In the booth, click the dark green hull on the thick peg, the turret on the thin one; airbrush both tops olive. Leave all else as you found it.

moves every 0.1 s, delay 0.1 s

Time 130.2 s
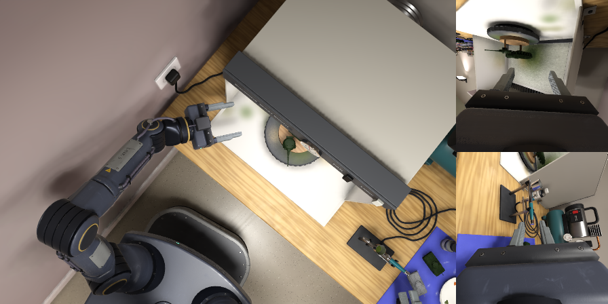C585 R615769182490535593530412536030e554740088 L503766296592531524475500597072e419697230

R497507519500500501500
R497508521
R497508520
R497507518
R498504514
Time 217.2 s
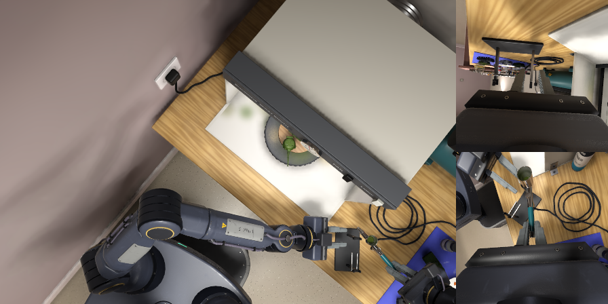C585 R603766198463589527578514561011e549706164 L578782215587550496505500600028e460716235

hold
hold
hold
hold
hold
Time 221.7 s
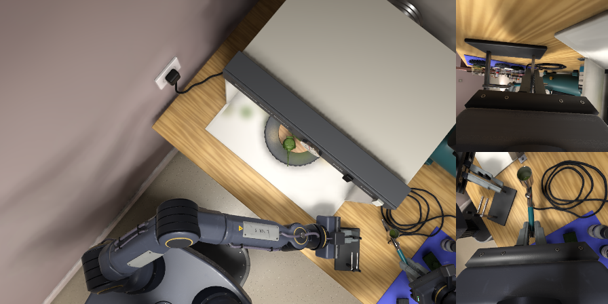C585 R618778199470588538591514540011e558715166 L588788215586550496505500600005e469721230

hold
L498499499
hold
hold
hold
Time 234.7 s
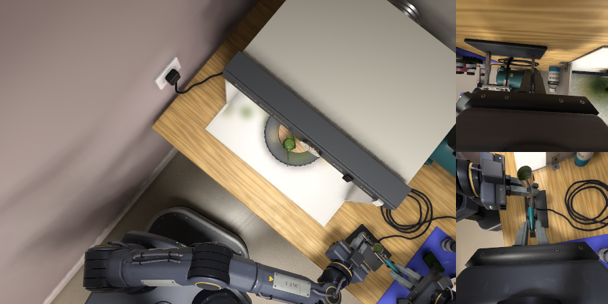C585 R610776194453581534573514567016e560716164 L595787216564550559432500573005e487733205

hold
hold
hold
hold
L499500499
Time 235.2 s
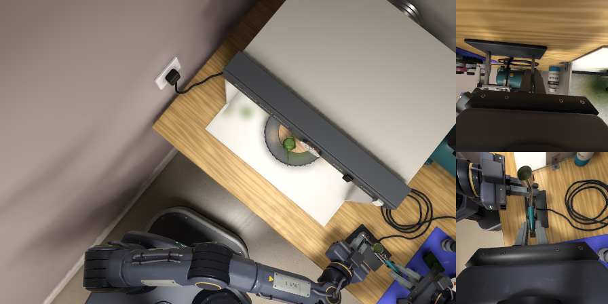C585 R610776194453581534573514567016e560716164 L595787216564550559432500573005e487733205

L499500499499500500512
hold
hold
hold
hold
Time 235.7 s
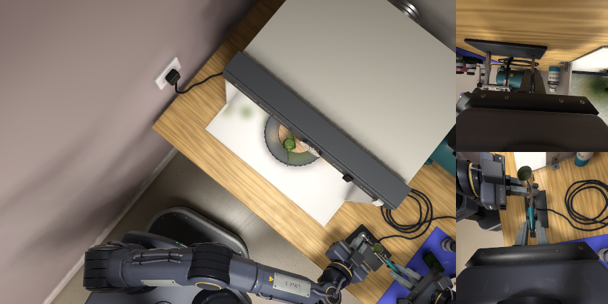C585 R610776194453581534573514567016e560716164 L595788215564550559432500573009e487733204

hold
hold
hold
hold
hold
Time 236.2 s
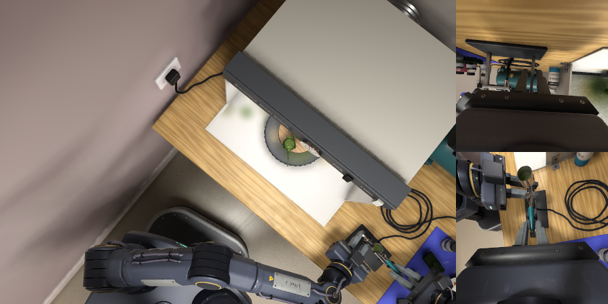C585 R610776194453581534573514567016e560716164 L595788215564550559432500573017e487733205

hold
hold
hold
hold
hold
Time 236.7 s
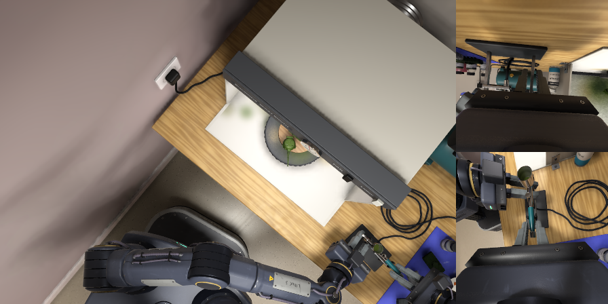C585 R610776194453581534573514567016e560716164 L595788215564550559432500573017e487733205

hold
hold
hold
hold
R500497499500500500540 L497497499
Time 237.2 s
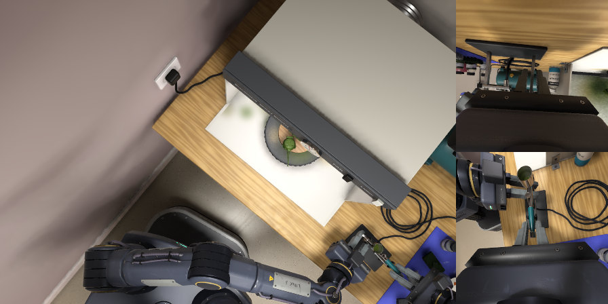C585 R610776194453581534573514567016e560716164 L595788215564550559432500573017e487733205

R501496498500500500540 L495496497
R502493497500500500540 L492494495500501500500
R503490496500501500540 L489493494500502500500
R505486494501502500540 L483490497500504500500
R506483493501504500540 L477490501500507500500
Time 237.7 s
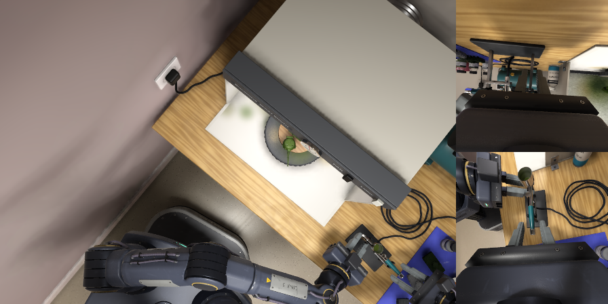C585 R611774193453581535573514567040e561717163 L592786214564550558433500574017e485729205

R507480492500508499500 L472489507500511500500
R507478492500510499500 L469490512500514500540
R507476491500512500500 L466490515500516500540e462473534
R508477490500512500500 L466491514500516500540
R507479491500511500500 L469492513500515500540
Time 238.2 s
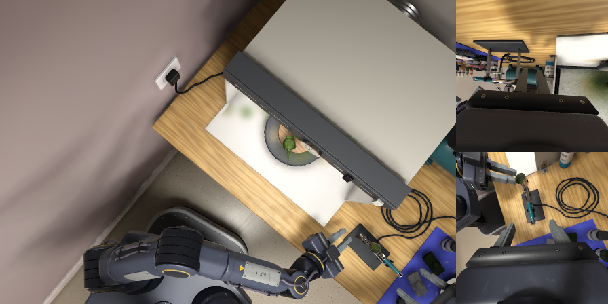C585 R616763189459581542582513556079e561716159 L578781218575550543451500587017e469714217

R506482493500509500500 L474493510500513501540
R504488495500507500500 L481495508500509501534
R502491496500505500500 L487496505500505500500
L493498502
L497499501500501500500
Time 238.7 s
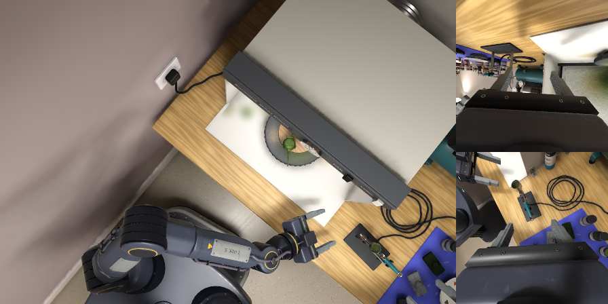C585 R619755186465581547590514542080e561715156 L566778223582550527469500595079e454707228

hold
hold
hold
hold
hold
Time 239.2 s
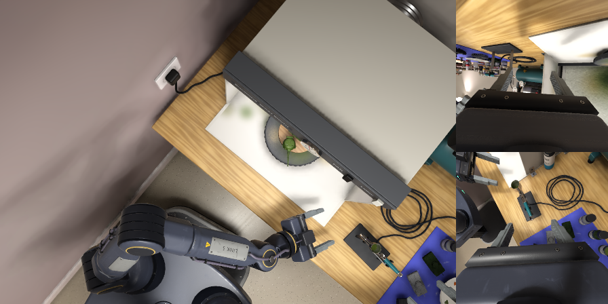C585 R619755185466581547590514542080e561715156 L565778223582551526470500595079e453707228

hold
hold
hold
hold
hold
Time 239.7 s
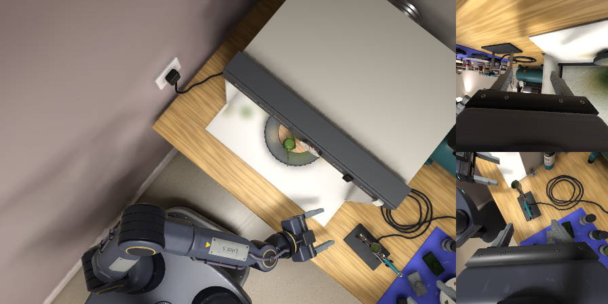C585 R619755185466581547590514542080e561715156 L565778223582551526470500595079e453707228

hold
hold
hold
hold
hold
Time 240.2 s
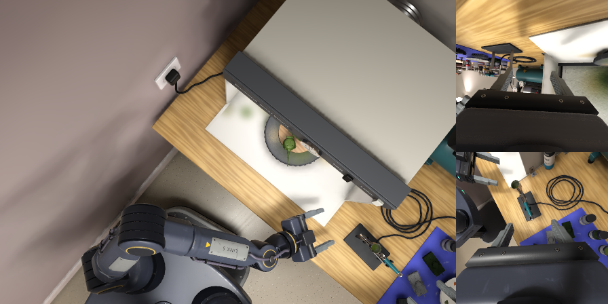C585 R619755185466581547590514542080e561715156 L565778223582551526470500595079e453707228

hold
hold
hold
hold
hold
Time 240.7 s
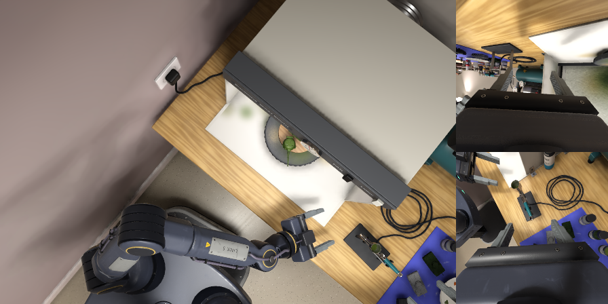C585 R619755185466581547590514542080e561715156 L565778223582551526470500595079e453707228

hold
hold
hold
hold
hold
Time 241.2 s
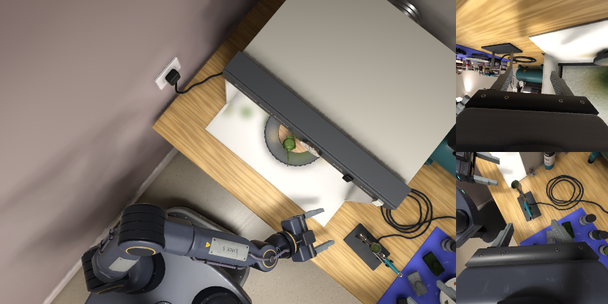C585 R619755185466581547590514542080e561715156 L565778223582551526470500595079e453707228

hold
hold
hold
hold
hold
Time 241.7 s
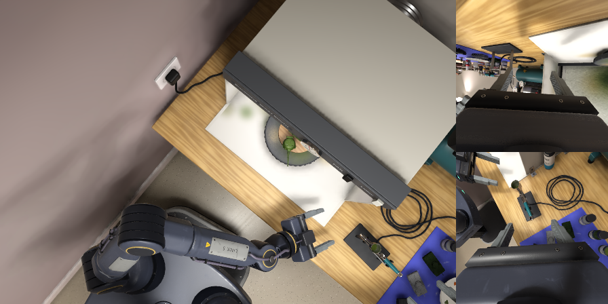C585 R619755185466581547590514542080e561715156 L565778223582551526470500595079e453707228

hold
hold
hold
hold
hold
